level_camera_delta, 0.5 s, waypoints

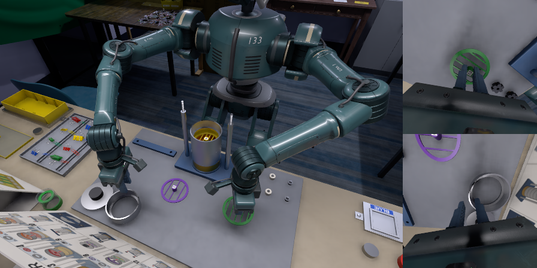R -246 600 390, 0 100 0, -11 0 -99, 23. L 96 619 321, 0 100 0, 1 0 100, 14. Base. Camera 672, -1 70 71, 100 2 0

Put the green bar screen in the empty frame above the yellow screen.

R500500500 L437363553500500500486 B500500500
